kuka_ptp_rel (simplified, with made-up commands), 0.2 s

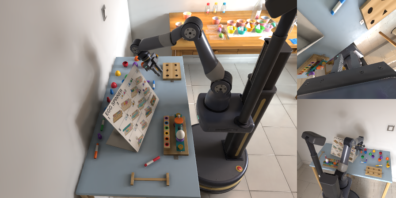R joints 15 38 71 -5 107 9, 420 -119 175, -59 7 -80, -35 -92 18, 25. Torso joints 417. Base. Camera 395 920 957, 7 -71 -70, -100 -6 -5

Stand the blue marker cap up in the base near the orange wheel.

PTP_REL {A1 7.26, A2 3.28, A3 -5.84, A4 5.83, A5 1.88, A6 5.57}
